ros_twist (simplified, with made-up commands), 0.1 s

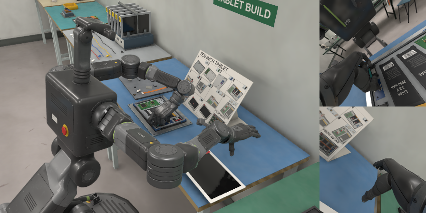R 475 -480 105, 41 -8 -91, 91 -4 42, 96, tips 15 -12 123, 21 106 124, 4 106 125, -13 107 122, -28 104 102. L 373 -88 19, -11 7 -99, 97 -19 -12, 21, tips 17 -22 107, 17 -70 108, 6 -45 64, -10 -41 58, -21 -41 53. Base. Camera -371 -975 878, 54 64 -55, 77 -64 1

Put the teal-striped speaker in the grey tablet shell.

right_twist: {linear: {x: 0.000, y: 0.000, z: 0.000}, angular: {x: 0.00, y: 0.00, z: 0.00}}
right_gripper: {position: 0.096}
right_thumb: {thumb_x: 0.000, thumb_y: 0.000, thumb_z: 0.000}
right_index: {index_x: 0.000, index_y: 0.000, index_z: 0.000}
right_middle: {middle_x: 0.000, middle_y: 0.000, middle_z: 0.000}
right_ring: {ring_x: 0.000, ring_y: 0.000, ring_z: 0.000}
right_little: {little_x: 0.000, little_y: 0.000, little_z: 0.000}
left_twist: {linear: {x: 0.000, y: 0.000, z: 0.000}, angular: {x: 0.00, y: 0.00, z: 0.00}}
left_gripper: {position: 0.019}
left_thumb: {thumb_x: -0.010, thumb_y: 0.010, thumb_z: 0.010}
left_index: {index_x: 0.000, index_y: -0.020, index_z: 0.010}
left_middle: {middle_x: 0.000, middle_y: 0.000, middle_z: 0.000}
left_ring: {ring_x: 0.000, ring_y: 0.000, ring_z: 0.000}
left_little: {little_x: 0.000, little_y: 0.000, little_z: 0.020}
cmd_vel: {linear: {x: 0.000, y: 0.000}, angular: {z: 0.00}}
